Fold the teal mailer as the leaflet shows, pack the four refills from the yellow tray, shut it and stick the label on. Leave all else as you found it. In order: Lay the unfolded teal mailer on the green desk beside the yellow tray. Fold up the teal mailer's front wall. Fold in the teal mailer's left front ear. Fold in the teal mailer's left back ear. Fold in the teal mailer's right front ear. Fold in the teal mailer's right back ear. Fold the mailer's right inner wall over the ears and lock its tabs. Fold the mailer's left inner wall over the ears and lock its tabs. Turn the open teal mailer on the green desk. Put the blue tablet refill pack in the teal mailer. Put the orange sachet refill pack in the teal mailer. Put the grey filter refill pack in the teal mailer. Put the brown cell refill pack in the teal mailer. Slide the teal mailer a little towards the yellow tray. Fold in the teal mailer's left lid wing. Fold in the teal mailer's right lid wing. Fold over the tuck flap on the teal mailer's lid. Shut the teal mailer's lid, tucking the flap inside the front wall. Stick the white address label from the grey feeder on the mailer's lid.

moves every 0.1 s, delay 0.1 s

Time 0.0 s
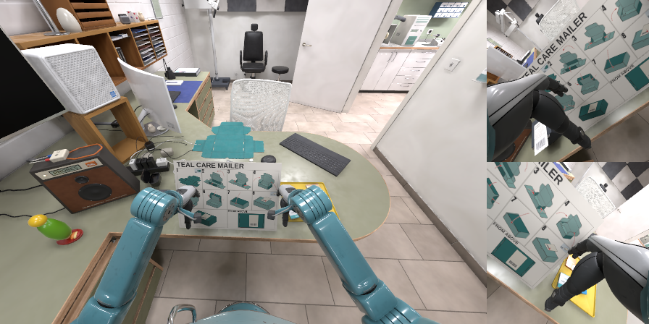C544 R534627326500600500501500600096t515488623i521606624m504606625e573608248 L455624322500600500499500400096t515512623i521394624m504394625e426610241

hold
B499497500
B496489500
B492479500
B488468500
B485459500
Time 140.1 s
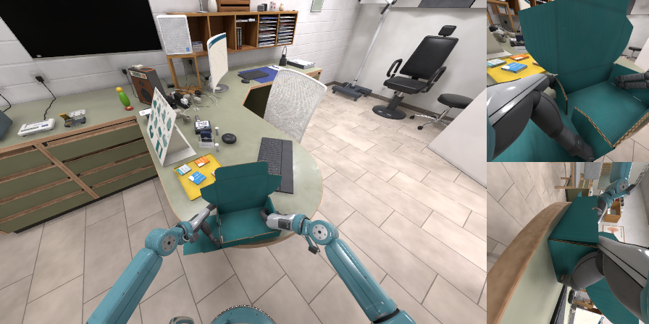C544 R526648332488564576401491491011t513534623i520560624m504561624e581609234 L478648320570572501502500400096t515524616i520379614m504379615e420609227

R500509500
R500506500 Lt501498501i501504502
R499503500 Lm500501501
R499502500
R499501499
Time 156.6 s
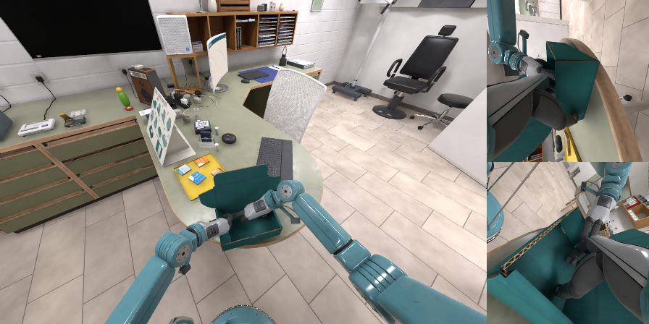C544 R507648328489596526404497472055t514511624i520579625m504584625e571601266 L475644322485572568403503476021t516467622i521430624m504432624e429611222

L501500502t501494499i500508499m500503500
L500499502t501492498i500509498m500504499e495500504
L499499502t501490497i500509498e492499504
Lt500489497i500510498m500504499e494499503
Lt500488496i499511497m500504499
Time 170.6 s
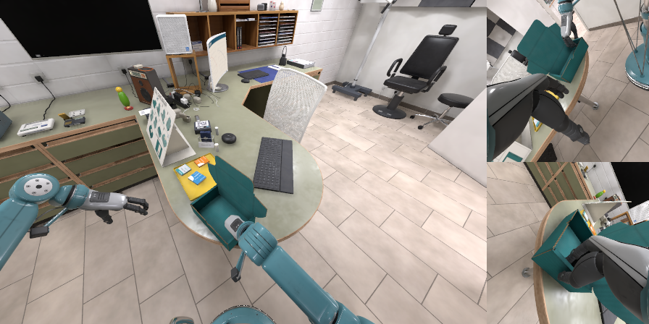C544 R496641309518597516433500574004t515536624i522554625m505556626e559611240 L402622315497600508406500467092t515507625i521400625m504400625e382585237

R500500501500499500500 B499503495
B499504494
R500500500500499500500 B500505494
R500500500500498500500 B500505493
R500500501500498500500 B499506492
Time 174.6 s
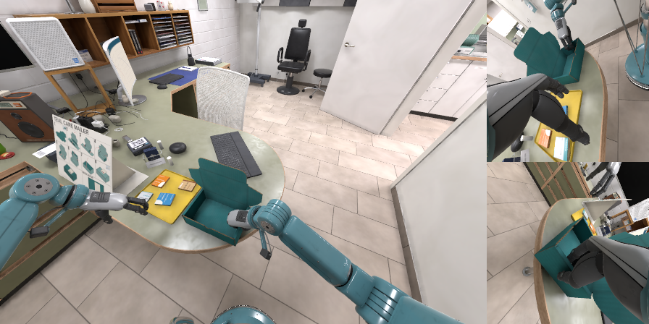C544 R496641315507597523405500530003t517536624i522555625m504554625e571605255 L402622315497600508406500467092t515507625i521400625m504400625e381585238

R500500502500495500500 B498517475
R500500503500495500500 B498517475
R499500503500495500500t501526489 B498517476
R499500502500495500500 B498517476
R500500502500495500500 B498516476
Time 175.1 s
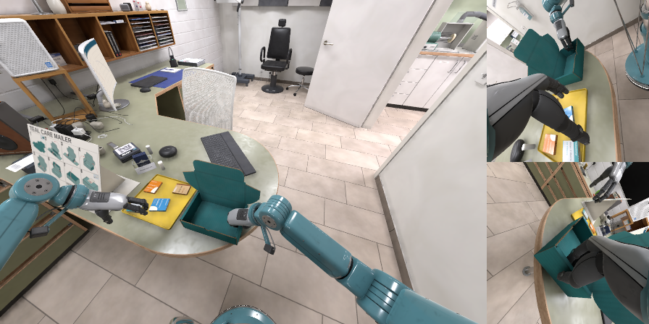C544 R496641317505597524402500521003t516536624i522554625m504554625e573604259 L402622315497600508406500467092t515507625i521400625m504400625e381585238

R500500502500495500500 B497516477
R500500502500495500500 B497516477
R499499501500496500500 B498515477
R499499502500496500500 B498515478
R500500502500496500500 B498515479
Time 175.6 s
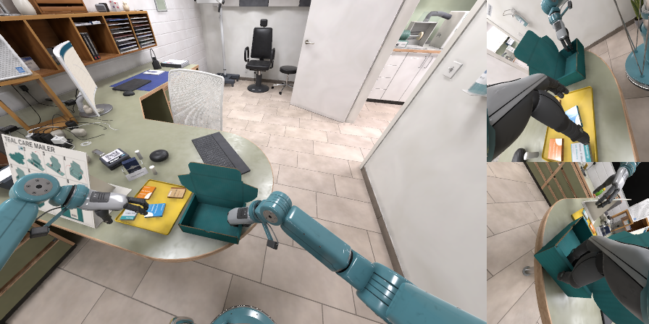C544 R496641318503597524401500513003t516536624i522554625m504554625e574602261 L402622315497600508406500467092t515507625i521400625m504400625e381585238

R500500502500495500500 B498515479
R499500501500496500500 B498514479
R500500502500496500500 B498513480
R500500502500496500500 B498513481
R500500502500496500500 B498513482
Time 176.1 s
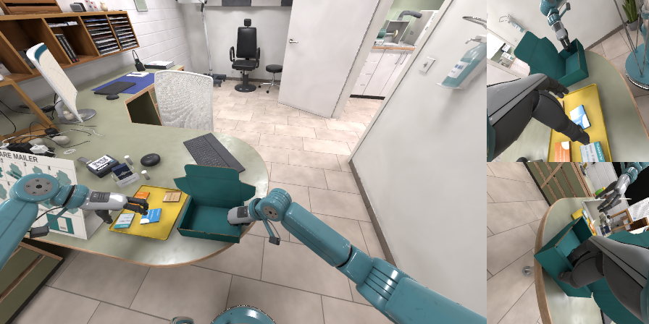C544 R496641319502597524400500505003t516536624i522554625m504554625e574601264 L402622315497600508406500467092t515507625i521400625m504400625e381585238

R499500501500496500500 B498513482
R499500501500497500500t500526489i498481491 B498512483
R500500502500497500500 B499511483
R500500502500497500500 B499511484
R500500502500497500500i502483492 B499510485
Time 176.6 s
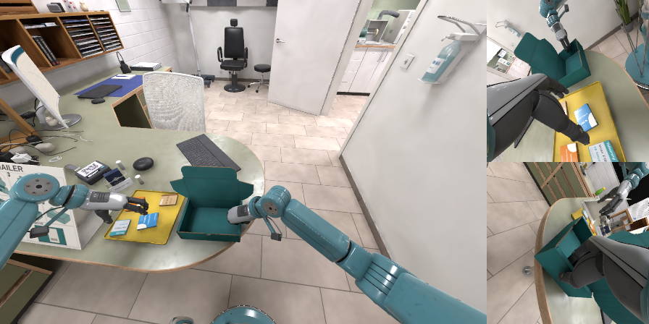C544 R495641320500597525400500499003t514536624i517554625m504554625e574600266 L402622315497600508406500467092t515507625i521400625m504400625e381585238

R499500501500497500500 B498510486
R499500500500497500500 B498509487
R499500500 B499508488
R500500501500498500500 B499508488
R500500502500497500500 B499508489
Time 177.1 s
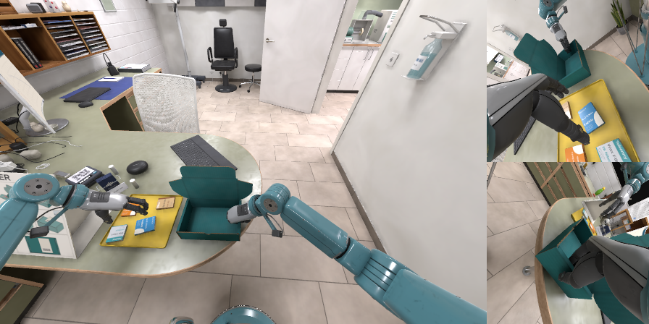C544 R495641320499597524400500494003t514536624i517555625m504554625e574599267 L402622315497600508406500467092t515507625i521400625m504400625e381585237

B499507490
R499499500500498500500 B499506491
B499505492
R500500501500499501500 B499505493
R500500500500499501500 B499504494
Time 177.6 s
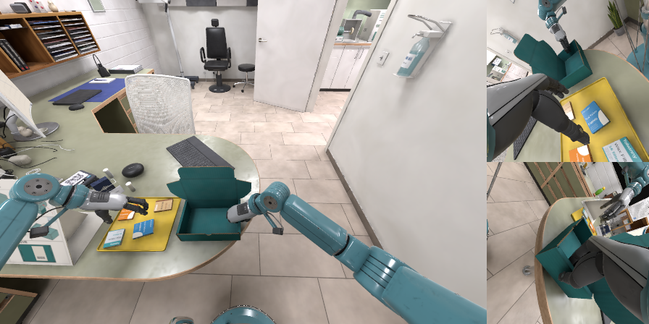C544 R495641320498597524400500491003t514536624i517555625m504554625e574599268 L402622315497600508406500467092t515507625i521400625m504400625e382585237

R500500500500499500500 B500503495
B500503496
R500500501500499500500 B500502497
B499502498
hold
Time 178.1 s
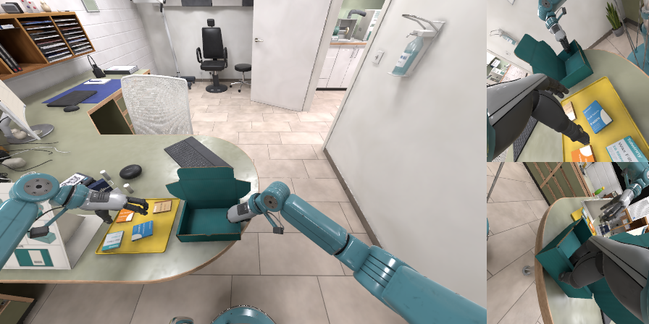C544 R495641320497597524401500489003t514536624i517555625m504554625e574598269 L402622315497600508406500467092t515507625i521400625m504400625e382585237

hold
hold
Rt501521492i503484493m501494497 L504520499500499500500
R500498499t500508498i501494498m500498499 L508540497500498500500
R500488497t500499500i499500500m500501500 L506547497
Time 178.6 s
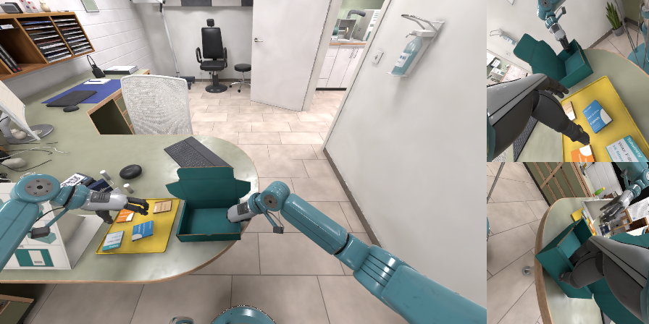C544 R495641321497597524401500489003t514536624i520555625m504555625e574598269 L403628315497600508406500466092t515507625i521400625m504400625e384588236

R501476494i497501500 L502542499
R501468493t500499500i499502500m500501500 L500534500
R503467493t500501499i499500499m500499499 L500525500
R511475497500501502500t500498499i499502499m500502499 L500515500
R521486502499503504500t501492499i500509499m500509499 L500509500t500499500i500504500m500503500
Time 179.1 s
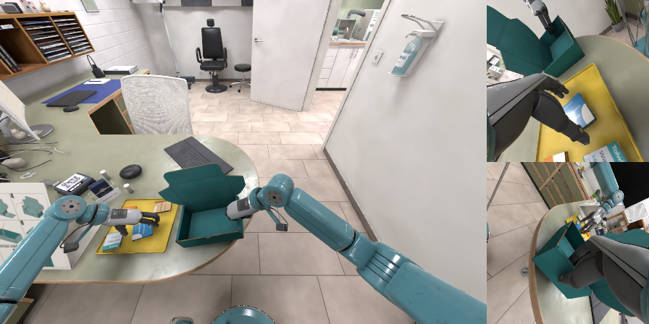C544 R496627317497597525401500489008t514533624i517557625m504557625e578596270 L404646314497600508406500465092t515507625i521400625m504400625e389592235

R527492504499504505500t501488500i500515500m500511499 Lt500497500i500506500m500505500
R528494505499503504500t501491500i502511500m500510500 Lt500497500
R529494504t501496501i502505501 L500500500t500497500i500505500m500505500
R529495502500501501500t501500501i503500501m500502501 L500499500t500497499i500506500m500505500
R519498501i503499501 L500495500t500497499i500506500m500505500
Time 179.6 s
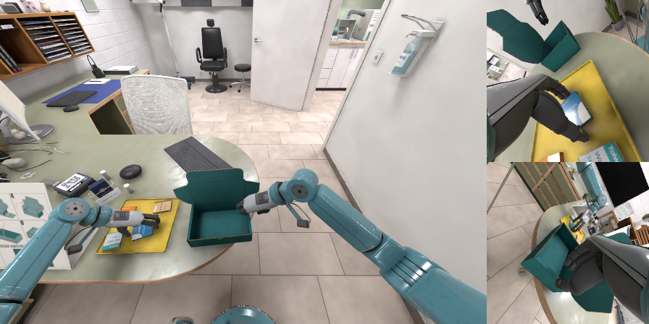C544 R510623319492597524400493494031t515523624i519570625m504569625e590594266 L404648314497600508406500465081t515503625i521407625m504406625e389593236

R507500500t500501500 L500487499t500497500i500506500m500505500
Ri501500500 L500473500t500495500i500506500m500505500
L500463500t500494500i500506500m500505500
L500472500i500505500m500505500
Lt500495500i500505500m500505500
